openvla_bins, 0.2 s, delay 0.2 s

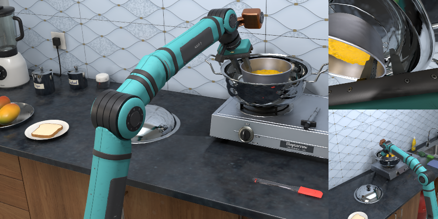R 288 -144 1826, 43 67 60, -83 4 55, 28. Camera 864, -6 -91 -41

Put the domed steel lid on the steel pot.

108 108 111 128 128 128 66
